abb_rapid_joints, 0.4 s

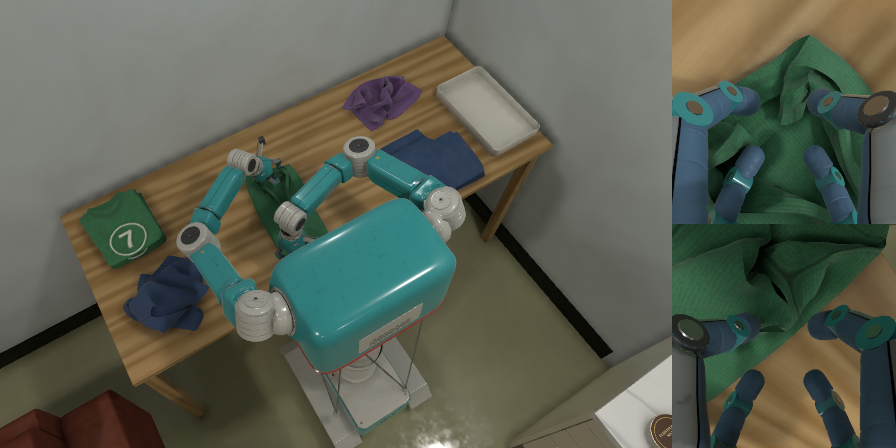R joints 82 7 -73 105 76 -93 22, 268 81 857, 1 5 -100, -1 100 5, 43, tips 0 -28 123, 29 0 123, 0 28 123, -28 0 123. L joints 71 24 -61 70 -103 62 -35, 574 -6 836, 19 -47 -86, -4 -88 47, 43, tips 0 28 123, 29 0 123, 0 -28 123, -28 0 123. Torso joints 389. Base. Camera -401 329 2351, 40 -24 -88, -52 -86 0
T_ROB_R: MoveAbsJ [82.0,6.5,-72.8,104.8,76.2,-92.6,21.7], vmax, fine, tool0;
T_ROB_R: g_MoveTo 43.3;
T_ROB_R: Set_thumb [0.0,-28.4,123.1];
T_ROB_R: Set_index [28.6,0.0,122.8];
T_ROB_R: Set_middle [0.0,28.2,122.9];
T_ROB_R: Set_ring [-28.2,0.0,122.8];
T_ROB_L: MoveAbsJ [71.2,24.1,-61.1,69.9,-103.1,61.5,-35.5], vmax, fine, tool0;
T_ROB_L: g_MoveTo 43.1;
T_ROB_L: Set_thumb [0.0,28.2,123.2];
T_ROB_L: Set_index [28.6,0.0,123.0];
T_ROB_L: Set_middle [0.0,-28.3,123.1];
T_ROB_L: Set_ring [-28.1,0.0,122.9];
Set_torso [388.9];
Set_base [0.0,0.0,0.0];

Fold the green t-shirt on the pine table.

T_ROB_R: MoveAbsJ [82.3,10.2,-70.5,106.5,77.8,-93.1,19.6], vmax, fine, tool0;
T_ROB_R: g_MoveTo 43.8;
T_ROB_R: Set_thumb [0.0,-28.6,123.0];
T_ROB_R: Set_index [29.0,0.0,122.8];
T_ROB_R: Set_middle [0.0,28.6,122.6];
T_ROB_R: Set_ring [-28.6,0.0,122.7];
T_ROB_L: MoveAbsJ [73.2,28.6,-61.4,73.8,-101.4,67.6,-34.4], vmax, fine, tool0;
T_ROB_L: g_MoveTo 43.6;
T_ROB_L: Set_thumb [0.0,28.4,123.2];
T_ROB_L: Set_index [29.1,0.0,122.7];
T_ROB_L: Set_middle [0.0,-28.8,122.8];
T_ROB_L: Set_ring [-28.4,0.0,122.8];
